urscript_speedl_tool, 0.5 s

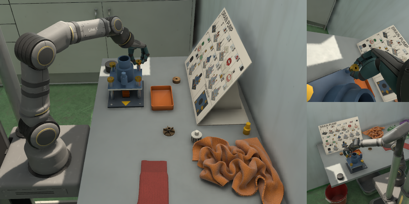R -68 693 1106, 1 100 1, 85 -1 53, 18, tips 12 24 104, 18 55 105, 3 53 105. Base. Camera 809, -1 63 77, 100 1 0

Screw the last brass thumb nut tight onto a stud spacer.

speedl(in_tool([0.001, 0.003, 0.008, 0.00, 0.00, 1.05]), a=5)
rq_move(245)
set_thumb([0.000, 0.000, 0.000])
set_index([0.000, 0.000, 0.000])
set_middle([0.000, 0.000, 0.000])
set_base([0.000, 0.000, 0.000])
